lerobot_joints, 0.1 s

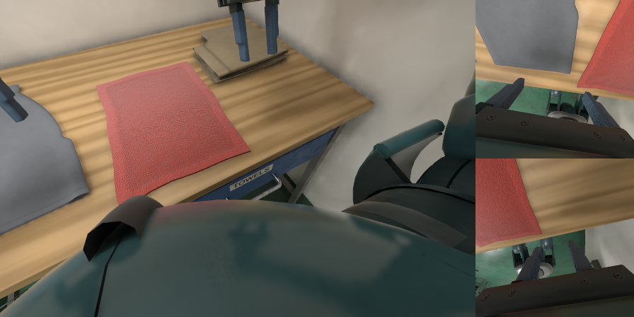R joints 135 34 -130 87 -40 101 34, 415 -222 989, -38 0 -93, 6 -100 -2, 50. L joints 133 40 -122 93 -48 99 44, 412 221 987, -27 0 -96, 0 -100 0, 110. Torso joints 254. Base. Head -25 55. Camera 95 -30 1170, 52 -24 -82, -42 -91 0
{"right_j1.pos": 135.0, "right_j2.pos": 34.2, "right_j3.pos": -130.1, "right_j4.pos": 87.1, "right_j5.pos": -40.0, "right_j6.pos": 100.8, "right_j7.pos": 34.1, "right_grip.pos": 45, "left_j1.pos": 133.3, "left_j2.pos": 39.8, "left_j3.pos": -122.3, "left_j4.pos": 93.3, "left_j5.pos": -47.5, "left_j6.pos": 98.8, "left_j7.pos": 44.1, "left_grip.pos": 100, "t1.pos": 253.5, "forward.pos": 0.0, "left.pos": 0.0, "turn_left.pos": 0.0, "pan.pos": -25.0, "tilt.pos": 55.1}

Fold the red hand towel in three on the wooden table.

{"right_j1.pos": 135.2, "right_j2.pos": 34.4, "right_j3.pos": -130.1, "right_j4.pos": 87.5, "right_j5.pos": -40.0, "right_j6.pos": 100.7, "right_j7.pos": 34.4, "right_grip.pos": 45, "left_j1.pos": 133.6, "left_j2.pos": 40.0, "left_j3.pos": -122.3, "left_j4.pos": 93.8, "left_j5.pos": -47.5, "left_j6.pos": 98.8, "left_j7.pos": 44.3, "left_grip.pos": 100, "t1.pos": 253.5, "forward.pos": 45.1, "left.pos": -7.7, "turn_left.pos": 3.1, "pan.pos": -24.9, "tilt.pos": 55.1}
